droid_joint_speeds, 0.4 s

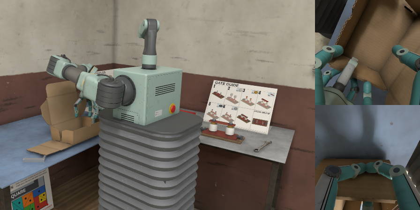R joints 84 40 -97 115 -115 77 80, 436 -98 41, -2 31 -95, -89 43 16, 7, tips 0 -11 143, 8 -1 141, -13 9 144. L joints 100 -2 -105 79 -106 109 108, 458 -43 111, -13 20 -97, 43 90 12, 99, tips 0 58 147, 50 -29 147, -49 -29 146. Torso joints 338. Base. Camera -713 1006 590, 54 -80 -25, -82 -57 6

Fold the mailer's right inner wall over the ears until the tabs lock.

[0.01, -0.02, -0.01, -0.02, 0.04, 0.01, -0.11, 1.00, 0.000, -0.007, 0.001, 0.003, 0.004, -0.003, -0.003, 0.002, -0.002, -0.04, 0.01, -0.02, -0.01, -0.01, -0.03, 0.00, 0.30, 0.000, 0.000, 0.000, 0.000, 0.000, 0.000, -0.003, 0.000, 0.001, 0.000, 0.000, 0.000, 0.000]
